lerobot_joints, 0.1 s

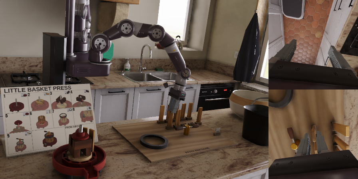R joints 29 55 27 64 -8 45 -23, 430 -418 128, -21 1 -98, 1 100 0, 22. L joints 60 -9 29 120 0 40 -60, 192 416 353, 0 0 -100, 0 100 0, 94. Torso joints 996. Base. Camera -546 -1574 623, 50 82 -26, 86 -50 10
{"right_j1.pos": 29.1, "right_j2.pos": 54.6, "right_j3.pos": 26.7, "right_j4.pos": 64.1, "right_j5.pos": -7.6, "right_j6.pos": 45.3, "right_j7.pos": -22.7, "right_grip.pos": 23, "left_j1.pos": 60.2, "left_j2.pos": -9.1, "left_j3.pos": 29.5, "left_j4.pos": 119.9, "left_j5.pos": 0.0, "left_j6.pos": 39.8, "left_j7.pos": -60.2, "left_grip.pos": 100, "t1.pos": 996.0, "forward.pos": 0.0, "left.pos": 0.0, "turn_left.pos": 0.0}

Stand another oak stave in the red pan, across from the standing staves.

{"right_j1.pos": 29.0, "right_j2.pos": 54.7, "right_j3.pos": 26.7, "right_j4.pos": 64.0, "right_j5.pos": -7.6, "right_j6.pos": 45.4, "right_j7.pos": -22.6, "right_grip.pos": 0, "left_j1.pos": 60.2, "left_j2.pos": -9.1, "left_j3.pos": 29.5, "left_j4.pos": 119.9, "left_j5.pos": 0.0, "left_j6.pos": 39.8, "left_j7.pos": -60.2, "left_grip.pos": 100, "t1.pos": 996.0, "forward.pos": -0.1, "left.pos": 0.0, "turn_left.pos": 0.0}
